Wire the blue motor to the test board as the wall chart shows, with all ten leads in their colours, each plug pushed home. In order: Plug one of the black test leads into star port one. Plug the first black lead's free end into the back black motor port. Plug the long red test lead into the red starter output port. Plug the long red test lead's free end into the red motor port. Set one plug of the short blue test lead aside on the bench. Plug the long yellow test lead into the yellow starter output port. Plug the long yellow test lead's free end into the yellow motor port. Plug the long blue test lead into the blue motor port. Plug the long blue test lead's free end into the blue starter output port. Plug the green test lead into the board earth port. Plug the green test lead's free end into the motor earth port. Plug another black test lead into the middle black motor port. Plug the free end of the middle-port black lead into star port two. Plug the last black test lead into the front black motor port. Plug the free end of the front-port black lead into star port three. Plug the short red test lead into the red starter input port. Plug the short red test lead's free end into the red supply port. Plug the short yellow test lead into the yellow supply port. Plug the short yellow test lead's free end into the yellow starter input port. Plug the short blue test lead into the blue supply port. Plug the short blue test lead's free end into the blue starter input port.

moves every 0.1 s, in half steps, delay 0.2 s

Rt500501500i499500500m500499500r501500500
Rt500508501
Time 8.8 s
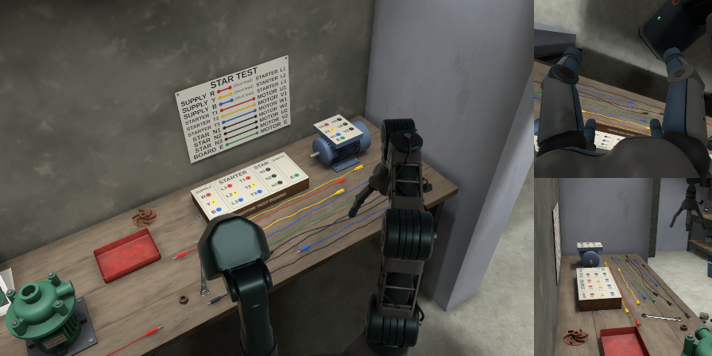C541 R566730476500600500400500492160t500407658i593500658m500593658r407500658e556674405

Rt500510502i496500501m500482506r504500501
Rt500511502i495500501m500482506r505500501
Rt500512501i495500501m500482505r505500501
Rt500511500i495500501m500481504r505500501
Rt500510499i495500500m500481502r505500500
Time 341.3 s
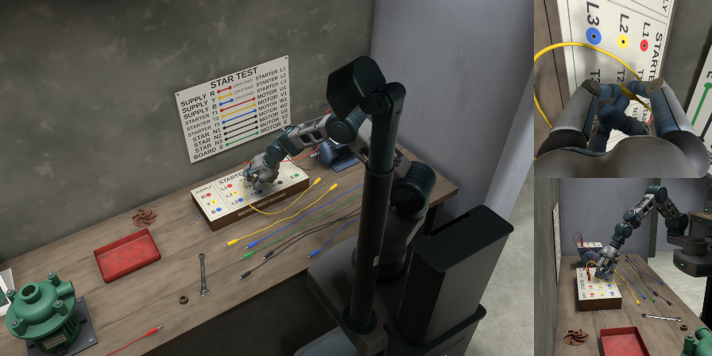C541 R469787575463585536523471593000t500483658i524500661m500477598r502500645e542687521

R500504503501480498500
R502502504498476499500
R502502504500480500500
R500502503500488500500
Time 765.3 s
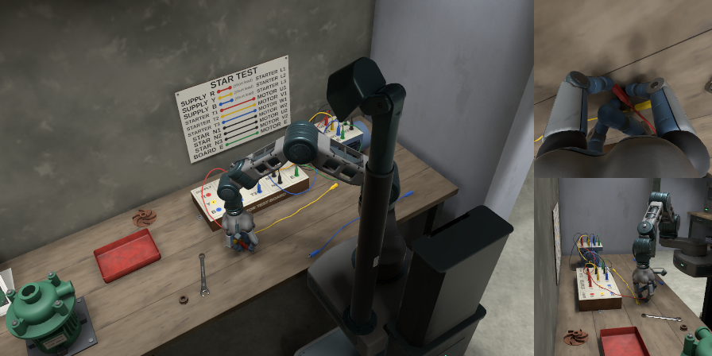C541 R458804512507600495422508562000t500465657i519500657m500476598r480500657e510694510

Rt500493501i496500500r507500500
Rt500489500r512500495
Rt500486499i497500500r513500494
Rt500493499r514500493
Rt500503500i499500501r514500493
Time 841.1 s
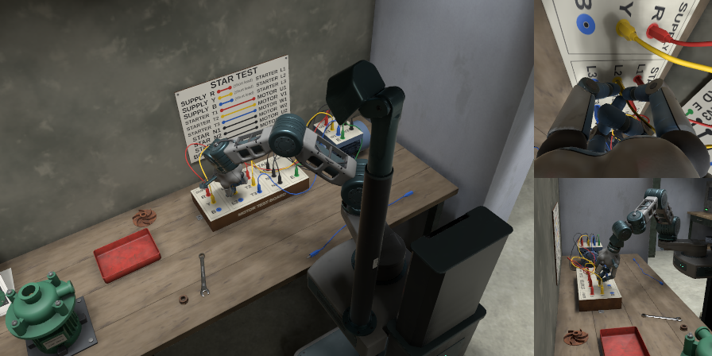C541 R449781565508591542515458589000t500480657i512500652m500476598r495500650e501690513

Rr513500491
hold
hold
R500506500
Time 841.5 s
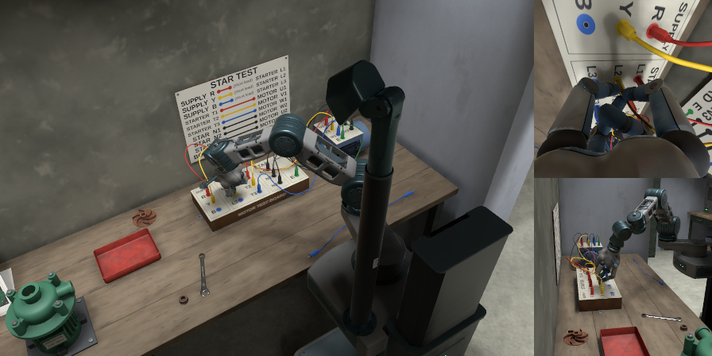C541 R449781565508591542515458589000t500480657i511500652m500476598r495500650e501690513

R500512500
R500518500
R502524501
R502528501
R502532501
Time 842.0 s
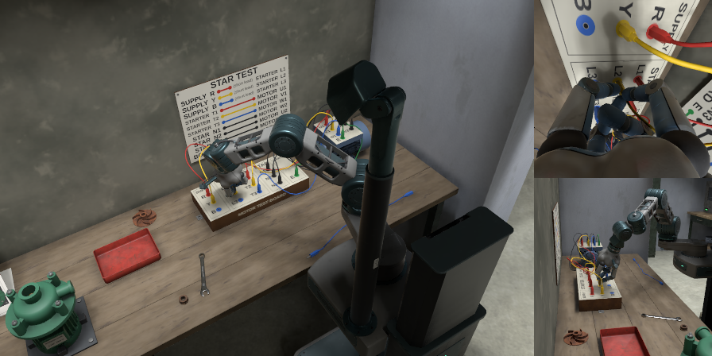C541 R449782565507591542516457589000t500480657i511500651m500476598r495500649e501691513

R502534501
R499532502
R499536502
R499538502
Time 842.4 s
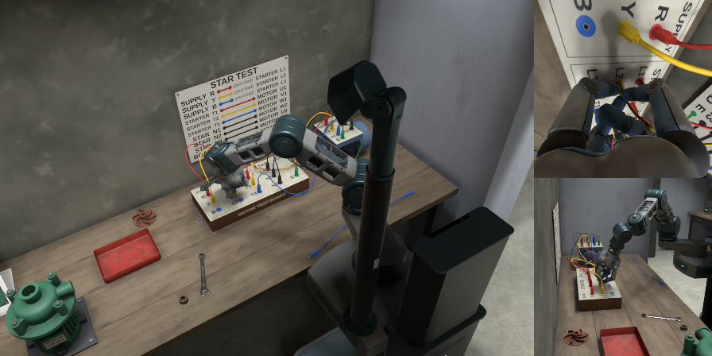C541 R450784565507590542516457589000t500480657i511500651m500476598r495500649e500691514

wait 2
R499530502
R499524502
R499518502
R499512502
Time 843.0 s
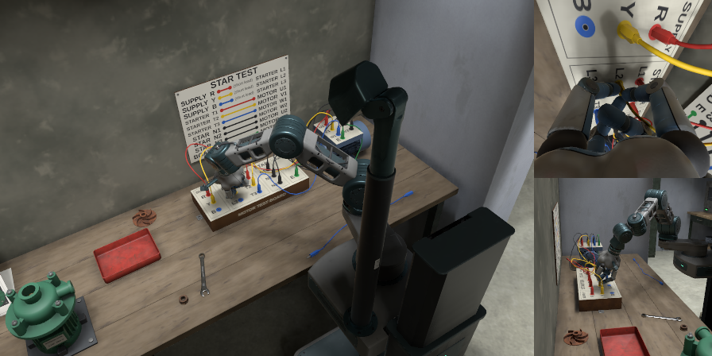C541 R450784565507590542517457589000t500480657i511500650m500476598r495500648e500692514

R499512502
R499512502
hold
hold
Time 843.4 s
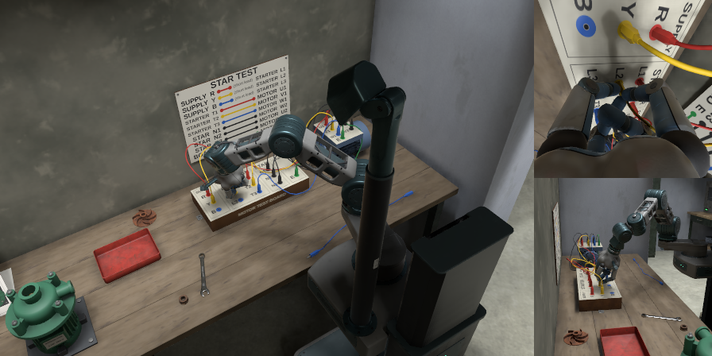C541 R449784565507591542516458589000t500480657i511500651m500476598r495500649e500691514

Rt500485500i507500499r491500502
Rr492500500
Ri507500499
Ri507500499r491500502
Ri508500502r488500504
Ri504500504r490500505
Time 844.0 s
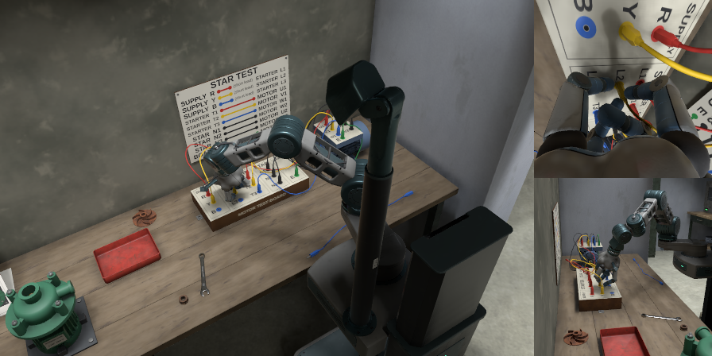C541 R449785565508591542515458589000t500466657i517500650m500476598r488500649e500692514

Ri496500502r499500503
Ri493500501r504500501
Ri494500501r505500501
Ri497500502r502500502
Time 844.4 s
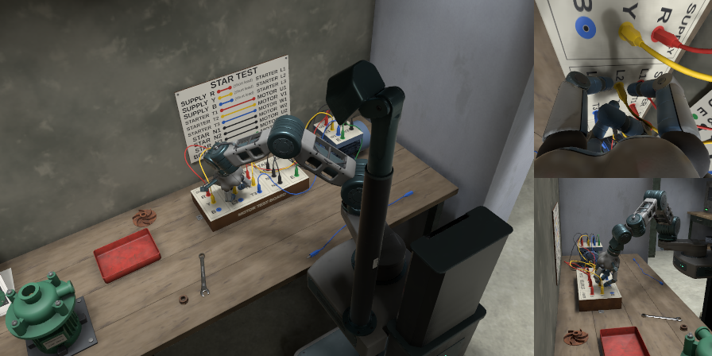C541 R449785565508591542515458589000t500465657i522500652m500476598r478500653e500692514

Ri500500502
Ri502500503r498500503
Ri503500503
Ri503500503
Re496494499
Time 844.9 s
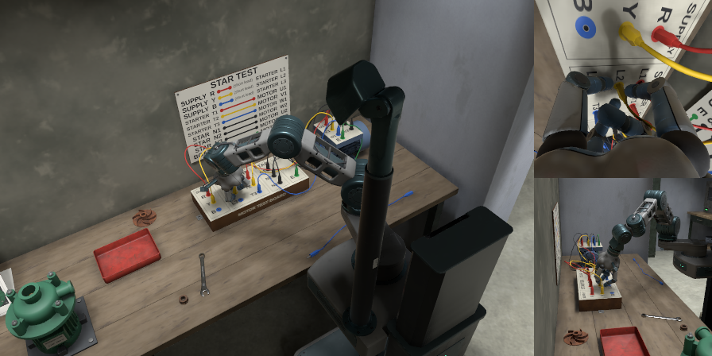C541 R449785565508591542515458589000t500465657i518500655m500476598r481500656e500692514

Re490482497
Re484474494
Re481472492
Re481478492
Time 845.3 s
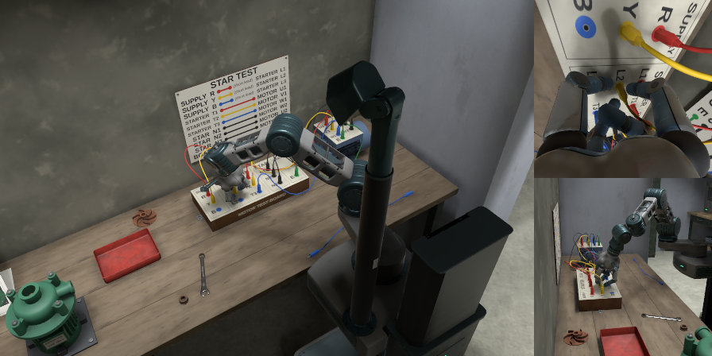C541 R449785565508591542515458589000t500465657i520500658m500476598r480500657e499690514

Re482480490
Re481482489
Re480484486
Re482488485
